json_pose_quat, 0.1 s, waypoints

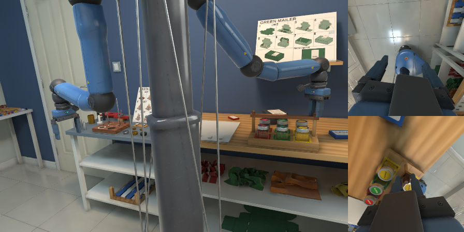R -47 -734 954, 0 0 -100, -100 0 0, 27. L 345 375 946, 0 0 -100, 52 -86 0, 94. Base. Camera -855 252 1284, 91 -32 -26, -34 -94 -7
{"right": {"position": [-0.047, -0.734, 0.954], "rotation": [0.002, -0.708, 0.706, 0.000], "gripper": 0.027}, "left": {"position": [0.345, 0.375, 0.946], "rotation": [0.000, 0.964, 0.267, 0.000], "gripper": 0.094}, "base": [0.000, 0.000, 0.000]}

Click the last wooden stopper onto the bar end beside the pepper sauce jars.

{"right": {"rotation": [0.001, -0.708, 0.706, -0.002], "gripper": 0.013}, "left": {"position": [0.345, 0.375, 0.945]}}
